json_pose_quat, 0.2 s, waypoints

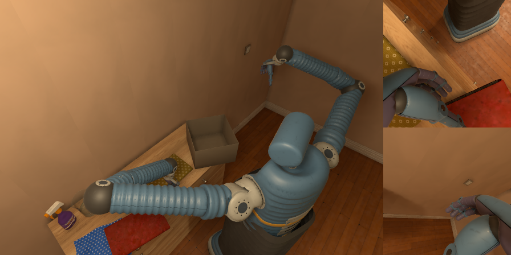R 568 -361 546, 0 0 -100, 94 -34 0, 116, tips 15 -27 139, 23 111 142, 6 111 142, -11 112 137. L 339 480 112, -30 71 -64, -24 59 77, 76, tips 16 4 142, 23 -87 142, 6 -87 142, -10 -88 137. Camera -313 597 1335, 64 -31 -71, -45 -89 -2
{"right": {"position": [0.568, -0.361, 0.546], "rotation": [0.002, -0.820, -0.572, 0.001], "gripper": 0.116, "thumb": [0.015, -0.027, 0.139], "index": [0.023, 0.111, 0.142], "middle": [0.006, 0.111, 0.142], "ring": [-0.011, 0.112, 0.137]}, "left": {"position": [0.339, 0.480, 0.112], "rotation": [0.084, 0.175, -0.887, -0.419], "gripper": 0.076, "thumb": [0.016, 0.004, 0.142], "index": [0.023, -0.087, 0.142], "middle": [0.006, -0.087, 0.142], "ring": [-0.010, -0.088, 0.137]}}

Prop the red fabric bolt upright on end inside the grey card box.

{"right": {"position": [0.568, -0.362, 0.546]}, "left": {"position": [0.307, 0.456, 0.096], "rotation": [0.109, 0.195, -0.852, -0.473], "thumb": [0.015, 0.005, 0.142], "middle": [0.006, -0.087, 0.143], "ring": [-0.010, -0.087, 0.137]}}
